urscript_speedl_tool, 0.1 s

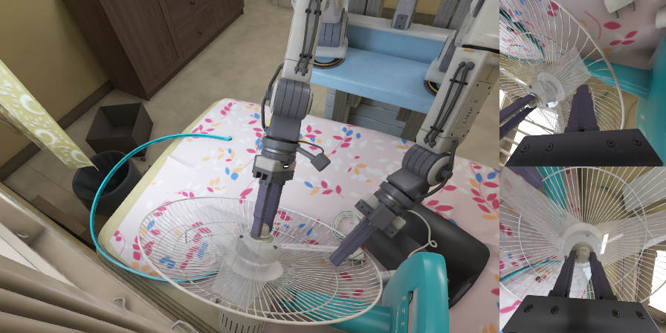R -37 526 241, -28 69 -66, -52 -69 -50, 26. L 103 588 197, -70 49 -52, 70 31 -64, 0. Camera 1434, -9 80 59, 99 12 0

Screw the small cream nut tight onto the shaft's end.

speedl(in_tool([0.003, -0.002, 0.001, -0.01, 0.01, 1.75]), a=5) # right
rq_move(187) # right
speedl(in_tool([0.000, 0.000, 0.000, 0.00, 0.00, 0.00]), a=5) # left
rq_move(254) # left
